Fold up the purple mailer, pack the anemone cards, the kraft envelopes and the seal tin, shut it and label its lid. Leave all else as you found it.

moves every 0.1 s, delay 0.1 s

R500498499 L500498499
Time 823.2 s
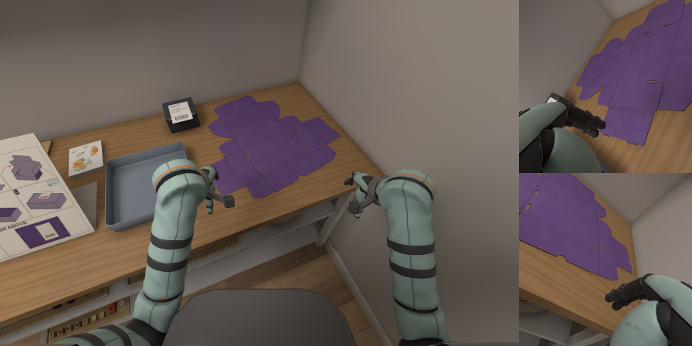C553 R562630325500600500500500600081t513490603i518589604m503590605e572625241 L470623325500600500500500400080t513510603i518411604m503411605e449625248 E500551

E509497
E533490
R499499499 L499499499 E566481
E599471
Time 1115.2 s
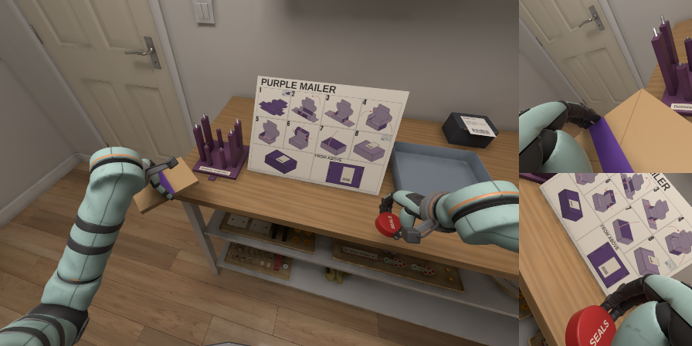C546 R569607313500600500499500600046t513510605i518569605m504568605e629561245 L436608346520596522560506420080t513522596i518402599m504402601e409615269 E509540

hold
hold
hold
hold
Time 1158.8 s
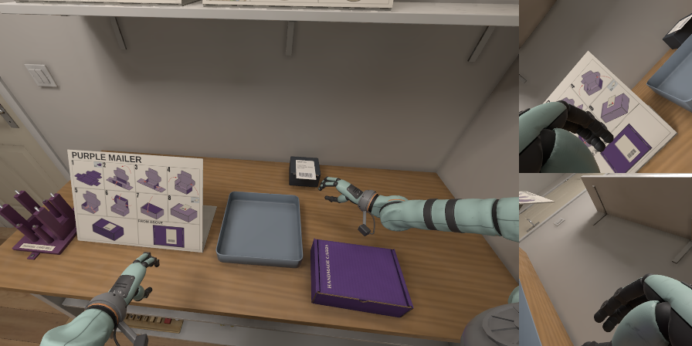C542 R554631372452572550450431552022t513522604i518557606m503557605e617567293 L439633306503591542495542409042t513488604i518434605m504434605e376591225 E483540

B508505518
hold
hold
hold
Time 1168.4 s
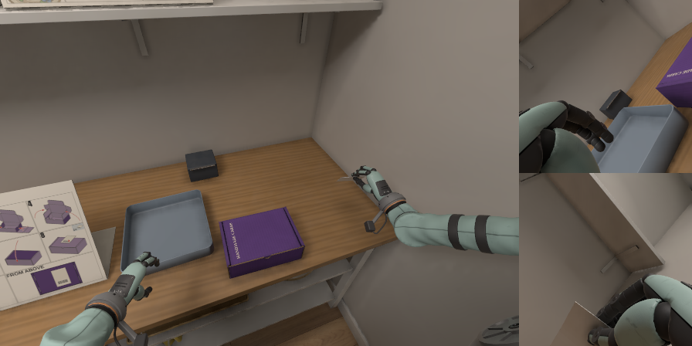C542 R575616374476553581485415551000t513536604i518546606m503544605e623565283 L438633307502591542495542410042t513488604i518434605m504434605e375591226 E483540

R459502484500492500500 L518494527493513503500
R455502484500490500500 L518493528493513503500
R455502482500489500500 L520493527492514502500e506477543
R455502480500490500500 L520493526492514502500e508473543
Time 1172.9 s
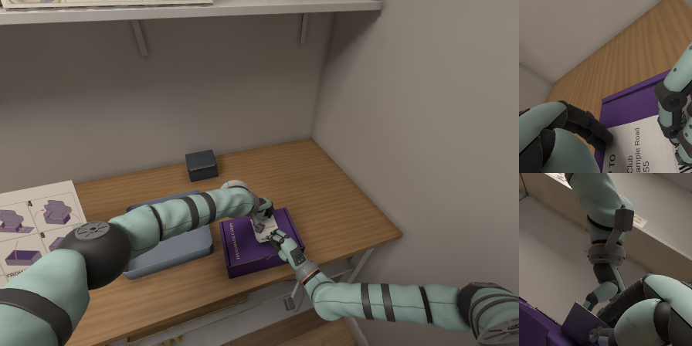C542 R510645339443547567482413546000t513536604i518546606m503544605e600608280 L504646357500600500437500422042t513488604i518433605m503432605e442576290 E483540

Rt500505497 L504498484
Rt500504497 L502500486
Rt499504497 L501502490
Rt500508496 L501504494
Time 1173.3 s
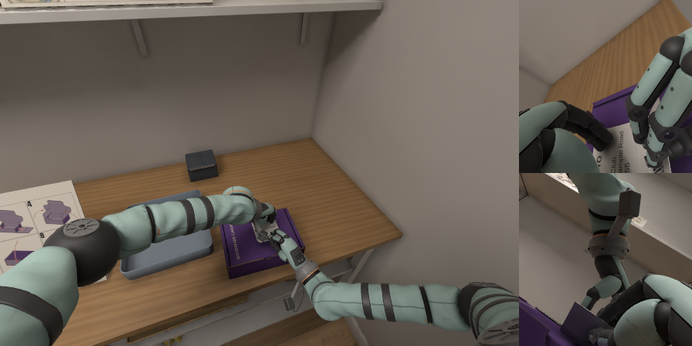C542 R510645339443547567482413546000t513535603i518546606m504544605e600608280 L506646351500600500438500422042t513488604i518433605m504433605e438575290 E483540

Rt501512495i500496499 L500505497e504501500
Rt501513494 L499505498
R500498499 L499505498
Lm500499501
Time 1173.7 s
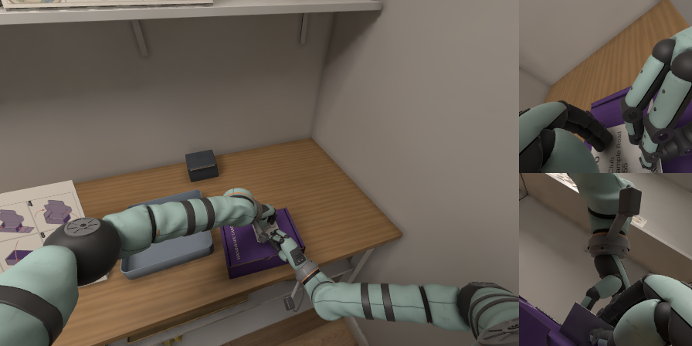C541 R510645339443547567482413546000t513536603i518546606m504544605e600608281 L506647351501600501437501422042t513488604i518434605m503434605e438574291 E483540

hold
Rt501509496i500497499 Lm500498501
R500497499t500503499i500499500m500499500
R500496499t500499500i500501500m500501500
Rt500499500i500501500m500502500
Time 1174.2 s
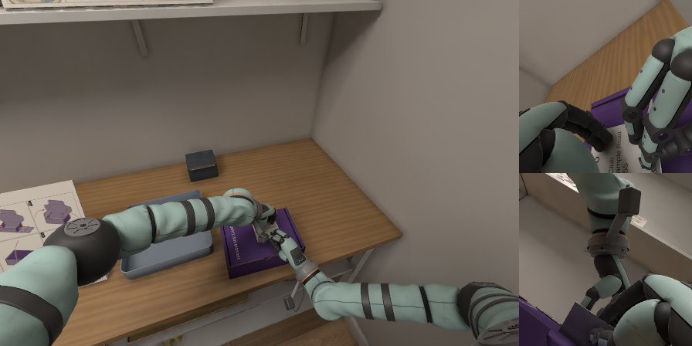C541 R510645339443547567482413546000t513536603i518546606m504544605e600608281 L506647351501600501437501422042t513488604i517434605m503434605e438575291 E483540

R500497499t500499500i500502500m500503500 Li501499501m500497502
R500496499t500499500i500503500m500503500
Rt500495500i500507500m500507500
Rt501487500i500512499m500512500
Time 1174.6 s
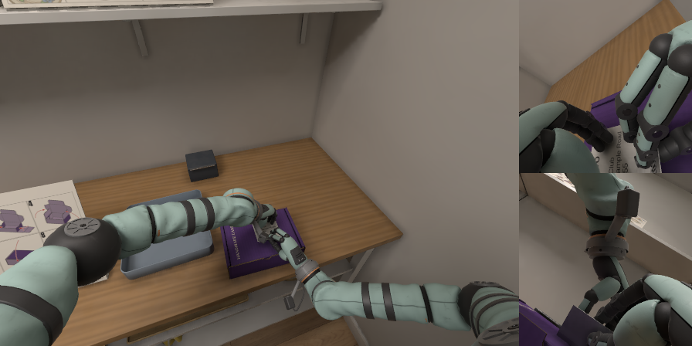C541 R510644339443547567482413546003t512532604i518548606m503547605e600608281 L506647351501600501437502422042t513488604i518434605m503434605e438575291 E483540

Rt501485500i500510499
Rt501485500i500506499
Rt500488500i500501500 Lm500496501
R500499498
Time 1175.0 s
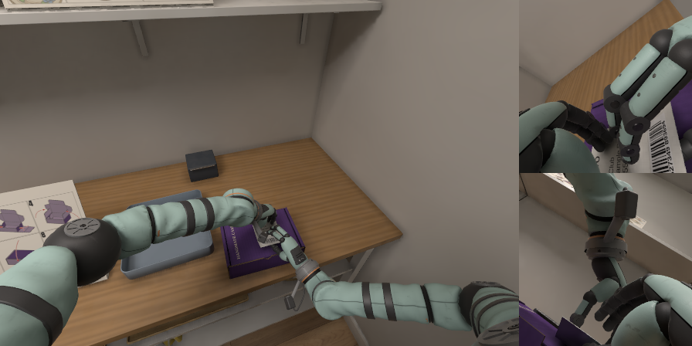C541 R510643339443547568482413546025t513520604i518558605m503557605e601608281 L506647352501600502438502422042t513488604i518434606m503434605e438575291 E483540

R501499496 Li501498500
R501499494t500494501 Lm500496502
R502499493t500494501
R502499493 Li500498500m500495502
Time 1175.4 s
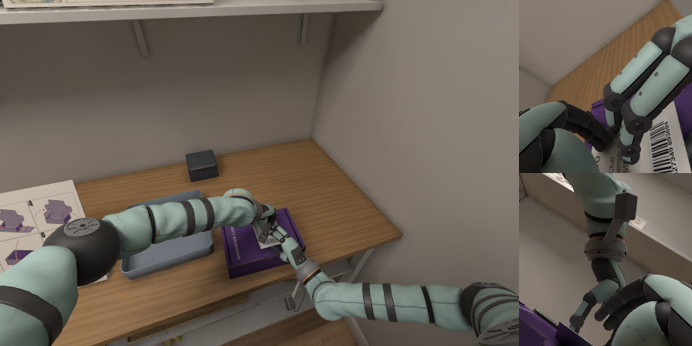C541 R510643338443547568482413546029t512517603i518558605m503558605e601608280 L506647351501600501438502422042t513488604i518434605m504434605e438575291 E483540

R503499493t501495501
R503499492
R502499492t502496501e503498499
R503499490e503498498
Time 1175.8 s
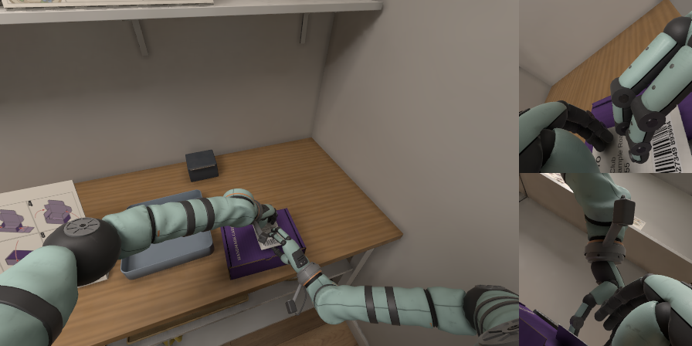C542 R511643336443547568482413545029t511517604i518558605m503558605e602608279 L506647351501600501437502422042t513488604i518433605m504434605e438575291 E483540

R503499488e504499495 Lm499494502
R503499486t503496500e505500493 Lt499500500
R504499484e506500492
R504499483t505497500e506499491
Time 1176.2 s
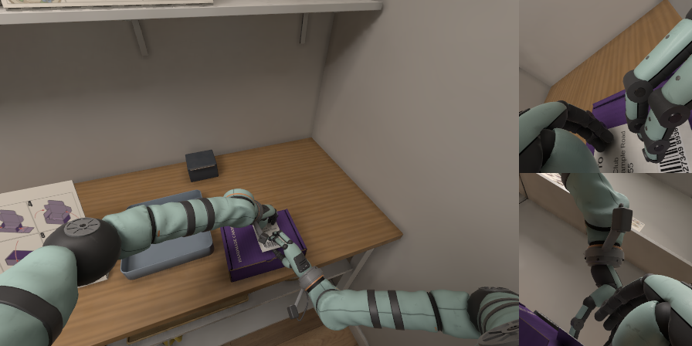C542 R511643333443547568482413545029t510517605i518558605m503558605e603607278 L507647351501600501437502422041t513488604i518434605m504435605e438575290 E483540

R503499487e504499493 Lm499493502
R502499493t502497500e502500496 Li499499500
Re502500498
L498505499i499500501m499493503
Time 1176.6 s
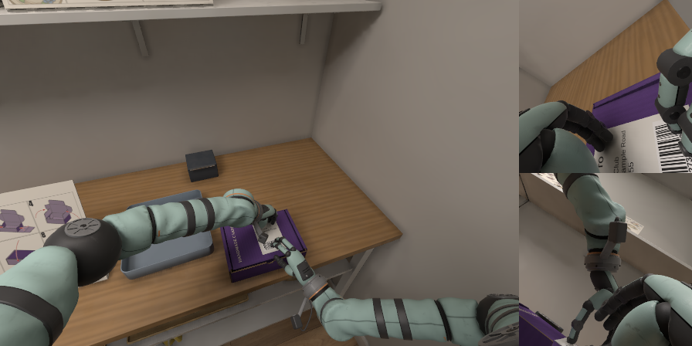C541 R513643329443547568482413545028t513518605i518558605m503558605e604607275 L506647351501600501437502422042t512488604i518433605m503434605e438575291 E483540

Rt500497500
R499500500t499498500
Rt498499500
R498500501t498499500 Li500501500m500493502
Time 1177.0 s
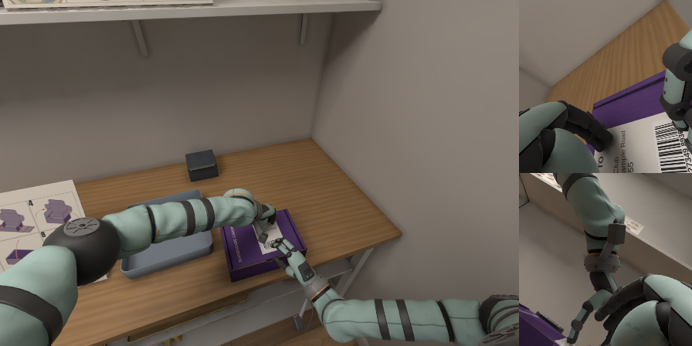C541 R513643328443547568482413546030t515516605i518558605m503558605e605607276 L506647351501600502437502422043t512488604i517432606m503433605e438575291 E483540

R498501502t498500500
hold
Rt498499500 Li500501499
hold
